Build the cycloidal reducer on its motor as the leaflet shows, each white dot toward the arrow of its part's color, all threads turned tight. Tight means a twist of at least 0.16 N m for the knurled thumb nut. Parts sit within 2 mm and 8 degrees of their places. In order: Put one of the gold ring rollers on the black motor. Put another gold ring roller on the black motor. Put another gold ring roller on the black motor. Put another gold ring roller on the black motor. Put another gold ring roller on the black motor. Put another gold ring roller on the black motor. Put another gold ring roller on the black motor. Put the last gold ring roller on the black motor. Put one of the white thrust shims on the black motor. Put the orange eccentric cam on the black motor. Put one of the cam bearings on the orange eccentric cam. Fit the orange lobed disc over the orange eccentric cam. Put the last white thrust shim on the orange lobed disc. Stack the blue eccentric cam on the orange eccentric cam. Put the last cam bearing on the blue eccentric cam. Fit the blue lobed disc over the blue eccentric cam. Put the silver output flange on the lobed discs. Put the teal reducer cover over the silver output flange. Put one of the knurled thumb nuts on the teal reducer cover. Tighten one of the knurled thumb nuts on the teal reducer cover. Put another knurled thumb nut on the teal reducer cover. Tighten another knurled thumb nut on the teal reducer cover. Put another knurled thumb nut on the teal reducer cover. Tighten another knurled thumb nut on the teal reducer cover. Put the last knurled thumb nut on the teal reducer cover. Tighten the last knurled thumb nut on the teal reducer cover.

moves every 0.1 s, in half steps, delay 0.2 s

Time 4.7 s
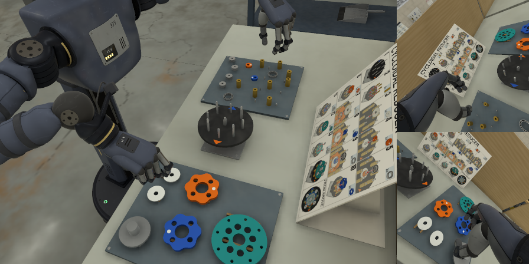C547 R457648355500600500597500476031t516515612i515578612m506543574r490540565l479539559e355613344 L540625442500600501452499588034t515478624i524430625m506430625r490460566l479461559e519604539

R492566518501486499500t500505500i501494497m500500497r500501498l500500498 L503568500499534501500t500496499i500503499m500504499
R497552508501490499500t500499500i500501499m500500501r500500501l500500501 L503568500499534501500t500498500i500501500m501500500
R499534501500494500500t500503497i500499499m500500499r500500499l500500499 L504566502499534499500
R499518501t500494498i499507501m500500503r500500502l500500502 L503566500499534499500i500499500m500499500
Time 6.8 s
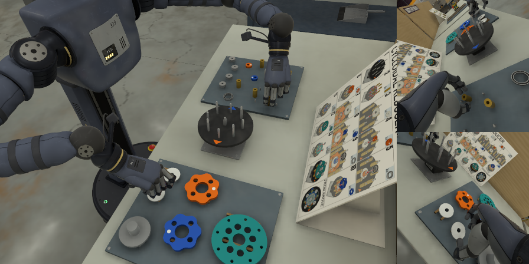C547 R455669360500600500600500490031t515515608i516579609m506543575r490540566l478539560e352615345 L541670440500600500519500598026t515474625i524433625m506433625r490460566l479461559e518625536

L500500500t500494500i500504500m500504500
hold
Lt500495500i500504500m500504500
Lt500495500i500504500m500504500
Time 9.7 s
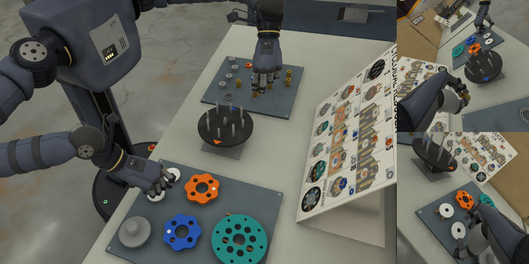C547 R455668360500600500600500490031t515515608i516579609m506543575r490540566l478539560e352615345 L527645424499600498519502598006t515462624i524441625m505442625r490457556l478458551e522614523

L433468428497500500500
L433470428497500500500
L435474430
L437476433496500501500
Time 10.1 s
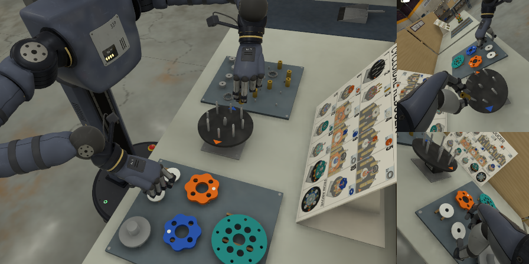C547 R455669360500600500600500490031t515515608i516579609m506543575r490540566l478539560e352615345 L512639409499600497519503598006t515462624i524441625m505442625r490457556l478458551e521610509

L448494445e489488446
L465526464
L481542482
L495542494
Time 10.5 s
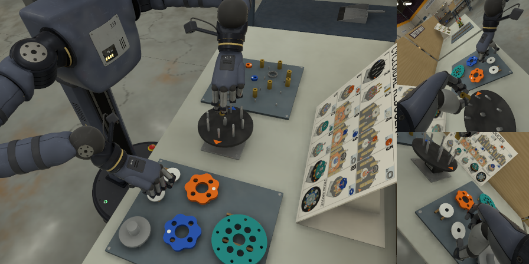C547 R455668360500600500600500490031t515515608i516579609m506543575r490540566l478539560e352615345 L500636395498600495519505598006t515462624i524441625m505442625r490457556l478458551e519608497

L500528500
L500516500
L499506501
hold
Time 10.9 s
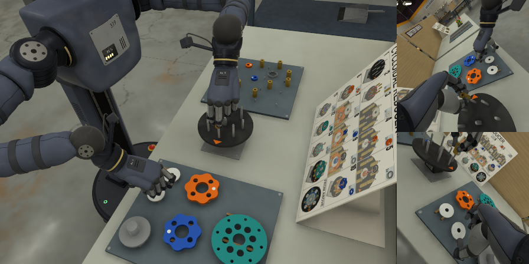C547 R455669360500600500600500490031t515515608i516579609m506543575r490540566l478539560e352615345 L499644394498600495519505598006t515462624i524441625m505442625r490457556l478458551e519612497

L501500501
Lt502483494i498510496
hold
hold
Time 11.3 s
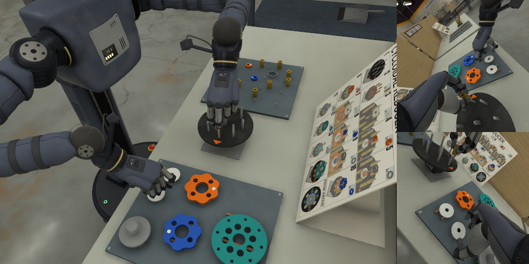C547 R455669360500600500600500490031t515515608i516579609m506543575r490540566l478539560e352615345 L499644394498600495519505598006t515462624i524441625m505442625r490457556l478458551e519612497

L501500501499500501500
L504500504497500505500
L504504504
L503508503
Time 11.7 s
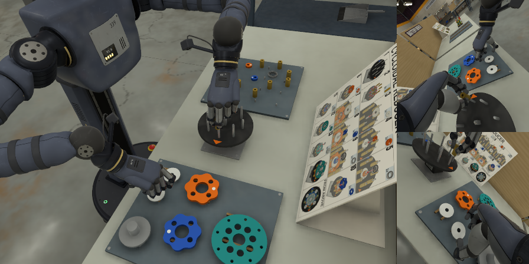C547 R455669360500600500600500490031t515515608i516579609m506543575r490540566l478539560e352615345 L499644394496600494519507598006t515462624i524442625m505442625r490457556l478458551e519613498

L500510500
L499512501
L499512501
L500510500
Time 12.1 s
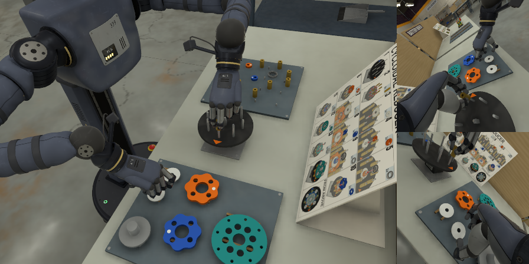C547 R455669360500600500600500490031t515515608i516579609m506543575r490540566l478539560e352615345 L499646395496600493519507598006t515462624i524442625m505442625r490457556l478458551e519615498

L500510500
L500512500
L500512500
L500512500
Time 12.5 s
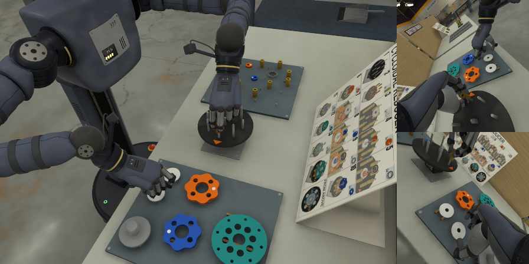C547 R455669360500600500600500490031t515515608i516579609m506543575r490540566l478539560e352615345 L499649395496600493519507598006t515462624i524442625m505442625r490457556l478458551e519616499

L500512500
L501510501
L501510501
L500512500
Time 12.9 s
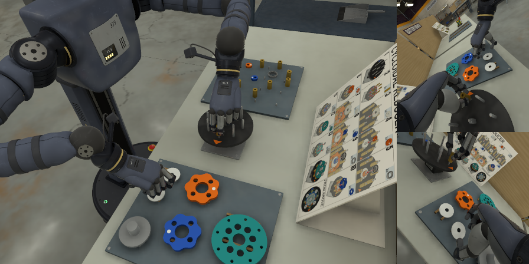C547 R455669360500600500600500490031t515515608i516579609m506543575r490540566l478539560e352615345 L499651395496600493519507598006t515462624i524442625m505442625r490457556l478458551e519617499

L500512500
L500512500
L501510501
L501508501
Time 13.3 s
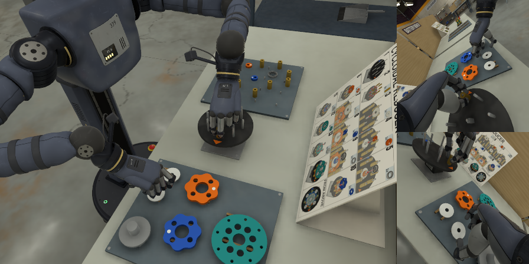C547 R455669360500600500600500490031t515515608i516579609m506543575r490540566l478539560e352615345 L499654394496600494519507598006t515462624i524442625m505442625r490457556l478458551e519619499

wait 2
L500502500t502490497i498507498m500505498
Lt500498500i500501500m500501500
Lt500501500i500499500m500499500
Lt500502500i500498500m500498500
Lt500503500i500497500m500497500
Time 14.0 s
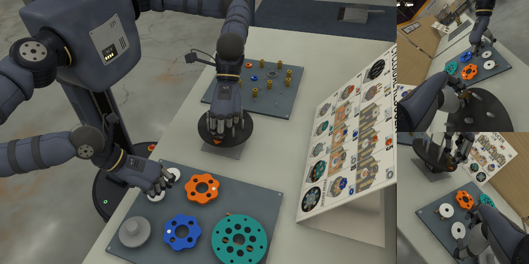C547 R455669360500600500600500490031t515515608i516579609m506543575r490540566l478539560e352615345 L499655395496600493519507598008t515463624i524441625m505441625r490457556l478458551e519619499

Lt500507500i500494500m500494500r500501501l500501501
Lt500507500m500494500r500503503
Li500498500m501497500r500502506l501502505
Ll501501504
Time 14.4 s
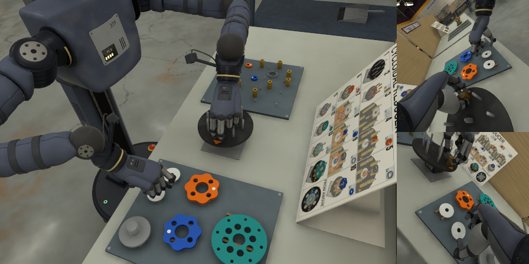C547 R455669360500600500600500490031t515515608i516579609m506543575r490540566l478539560e352615345 L499655395496600494519507598018t515468624i524436625m505436625r490458556l478459551e519619499

Lr500500503
L500490500r500500502l501501503
L500468500r500500502e503478500
L500442503t500502500i499498500m500498500r500500502l500501502e504464502
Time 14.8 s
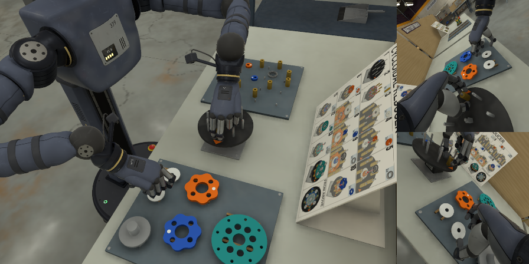C547 R455669360500600500600500490031t515515608i516579609m506543575r490540566l478539560e352615345 L499655395496600494519507598022t515472624i524435625m506434625r490460562l479460555e519619499

L502422511r500500502l500500502e504456502
L508424530r500500502
L516454563503500500500r500500502
L523484592
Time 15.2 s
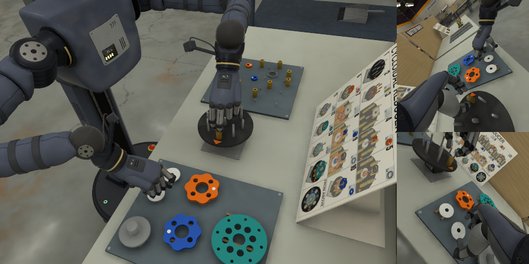C547 R455668360500600500600500490031t515515608i516579609m506543575r490540566l478539560e352615345 L500642396496600493519507598026t514473624i523433625m506433625r490460565l479461559e520611501

L528502604501500499500
L528510604503500497500
L527512602504500499500e497502602
L525516601504500499500
